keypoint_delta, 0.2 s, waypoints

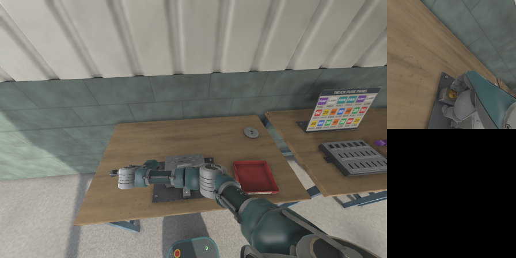R -216 683 304, 16 99 -2, 15 0 99, 27, tips 15 18 124, 15 76 125, 6 43 74, -10 41 66, -21 39 59. Base. Head -8 47. Camera 1568, 0 73 68, 100 0 0

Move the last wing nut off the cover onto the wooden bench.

R511504510501500506500500495t500505500i500496500m500500499r500500500l500500499 B500500500
